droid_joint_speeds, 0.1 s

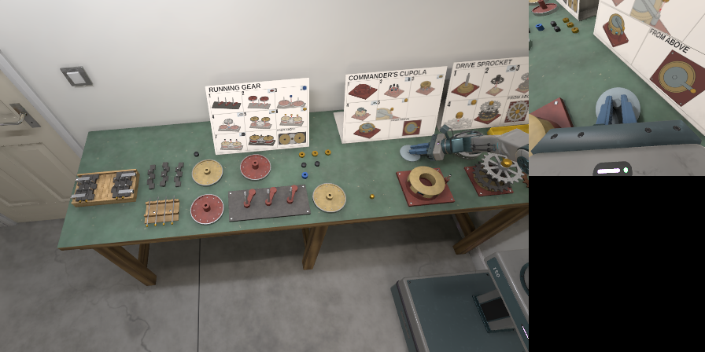R joints 55 47 -32 104 -71 -53 -130, 308 -590 35, 66 -41 -63, -52 -85 1, 15. Torso joints 522. Base. Camera 988 168 1127, -2 -53 -84, -100 9 -3

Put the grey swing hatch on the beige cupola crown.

[-0.07, -0.23, -0.08, 0.00, -0.25, 0.06, 0.27, 1.00, -0.001, 0.000, 0.000, 0.00]
